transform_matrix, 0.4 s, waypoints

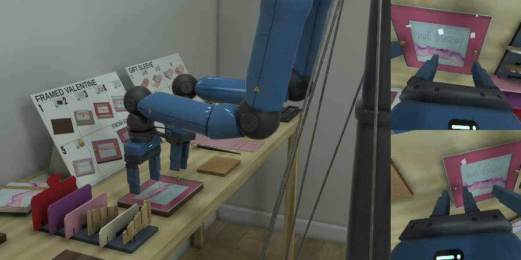R 410 -16 860, 3 19 -98, 12 98 19, 32. L 449 126 858, -1 -8 -100, 19 98 -8, 80. Base. Camera -93 1279 1371, 32 -91 -28, -94 -33 0
right matrix: -0.993 0.117 0.028 0.410 0.120 0.975 0.186 -0.016 -0.006 0.188 -0.982 0.860; gripper: 0.032
left matrix: -0.981 0.193 -0.011 0.449 0.194 0.978 -0.080 0.126 -0.005 -0.080 -0.997 0.858; gripper: 0.080
base: 0.000 0.000 0.000

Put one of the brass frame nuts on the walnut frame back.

right matrix: -0.993 0.117 0.027 0.410 0.120 0.975 0.187 -0.017 -0.005 0.189 -0.982 0.860
left matrix: -0.909 0.418 -0.001 0.516 0.418 0.908 -0.024 0.050 -0.009 -0.022 -1.000 0.855; gripper: 0.073
